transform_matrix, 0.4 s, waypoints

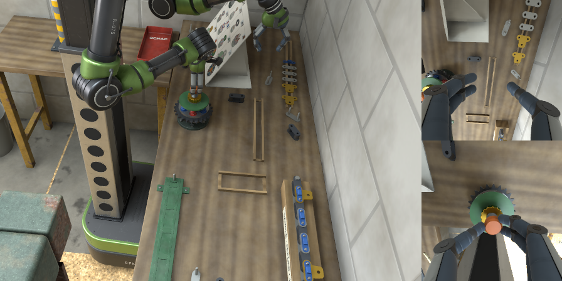R 224 12 977, 0 0 -100, 23 -97 0, 22, tips 0 -19 144, 12 19 146, -12 21 146. L 463 160 1083, 0 0 -100, 100 6 0, 52, tips 0 35 145, 12 -34 146, -12 -34 146. Base. Camera 341 -1113 1894, -2 69 -72, 99 12 8
right matrix: 0.974 0.226 -0.002 0.224 0.226 -0.974 -0.004 0.012 -0.002 0.004 -1.000 0.977; gripper: 0.022; thumb: 0.000 -0.019 0.144; index: 0.012 0.019 0.146; middle: -0.012 0.021 0.146
left matrix: -0.059 0.998 0.002 0.463 0.998 0.059 0.002 0.160 0.002 0.002 -1.000 1.083; gripper: 0.052; thumb: 0.000 0.035 0.145; index: 0.012 -0.034 0.146; middle: -0.012 -0.034 0.146
base: 0.000 0.000 0.000

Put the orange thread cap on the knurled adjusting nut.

right matrix: 0.974 0.226 -0.002 0.226 0.226 -0.974 0.008 0.015 0.000 -0.008 -1.000 0.966; gripper: 0.007; thumb: 0.000 0.005 0.134; index: 0.012 -0.002 0.138; middle: -0.012 -0.001 0.137
